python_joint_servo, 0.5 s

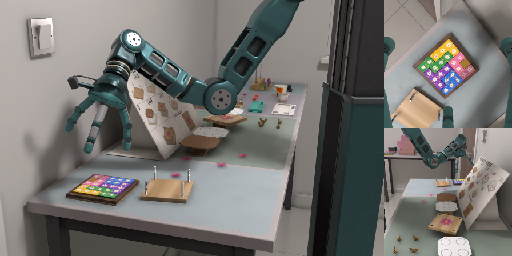R joints -9 26 101 43 -97 109, 557 161 140, 32 11 -94, 3 -99 -10, 148, tips 0 -85 152, 73 42 153, -73 42 153. Torso joints 696. Base. Camera 351 1127 449, -2 -96 -28, -100 2 1
arm.servo_j([-0.161, 0.455, 1.767, 0.750, -1.700, 1.902])
arm.gripper.move(0.148)
arm.move_thumb(0.000, -0.085, 0.152)
arm.move_index(0.073, 0.042, 0.153)
arm.move_middle(-0.073, 0.042, 0.153)
torso.move(0.696)
base.move(0.000, 0.000, 0.000)

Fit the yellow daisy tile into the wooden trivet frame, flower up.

finish()
